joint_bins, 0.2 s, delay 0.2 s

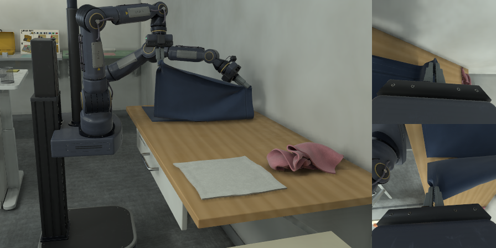R joints -97 9 -70 90 -24 102 -69, 339 -189 1137, 2 -26 -97, 100 5 1, 3. L joints -24 67 11 35 -22 35 49, 757 -149 1023, 66 -49 -57, 6 -73 68, 5. Torso joints 437. Base. Camera 80 -1833 1354, 22 93 -28, 98 -22 3

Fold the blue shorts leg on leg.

131 137 132 132 134 123 130 8 132 124 130 136 130 123 126 10 128 128 128 128
